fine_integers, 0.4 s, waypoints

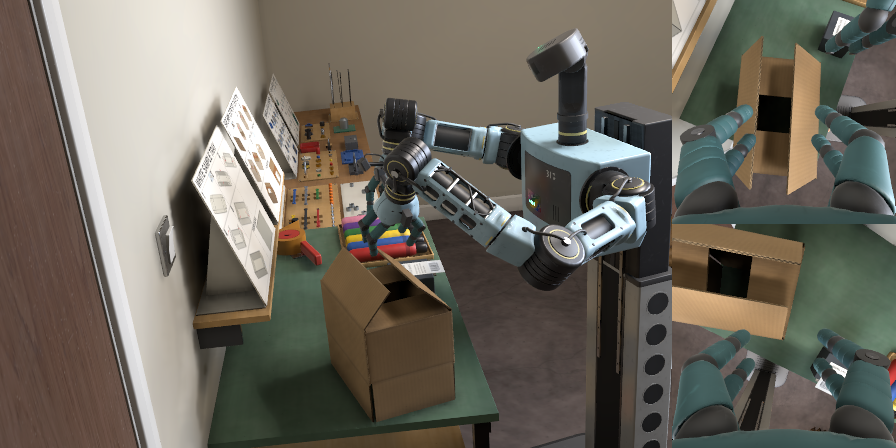R 480 -52 1134, 23 6 -97, 25 -97 0, 69, tips 18 -43 131, 19 43 131, -19 42 131, -19 -42 131. L 533 103 1143, 6 -49 -87, -99 -12 0, 64, tips 19 40 131, 19 -40 131, -19 -41 131, -19 40 131. Base. Camera 971 1469 1756, -22 -90 -37, -96 28 -11
48003,-5161,113351,-30631,-3847,-3696,6942,1818,-4285,13131,1857,4277,13082,-1857,4235,13077,-1857,-4248,13132,53329,10326,114298,20528,-18212,5501,6432,1858,4022,13134,1857,-4030,13106,-1857,-4055,13128,-1857,4044,13118,0,0,0

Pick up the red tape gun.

47994,-5270,113343,-30622,-3849,-3705,6978,1823,-4308,13131,1857,4333,13078,-1857,4275,13076,-1857,-4287,13131,53363,10197,114263,20525,-18203,5502,6378,1858,3999,13134,1857,-3990,13105,-1857,-4060,13122,-1857,4075,13122,-3554,-11329,685
